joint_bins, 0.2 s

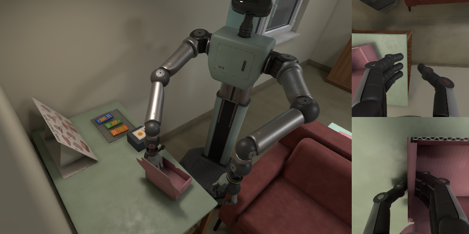R joints 74 11 -105 45 -66 2 38, 636 -150 801, 0 1 -100, 3 100 1, 3, tips 0 -11 144, 23 12 145, 0 10 147, -23 8 146. L joints 92 29 -111 65 -69 13 16, 653 243 941, 2 -8 -100, 38 92 -7, 31, tips 0 25 145, 23 -24 146, 0 -24 146, -23 -23 147. Torso joints 812. Base. Camera 1218 288 1824, -66 -37 -65, -53 84 7

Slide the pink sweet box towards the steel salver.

129 129 127 131 129 127 125 0 128 128 128 128 128 128 128 128 128 128 128 128 128 128 128 128 128 128 128 64 128 128 128 128 128 128 128 128 128 128 128 128 128 128 128 128
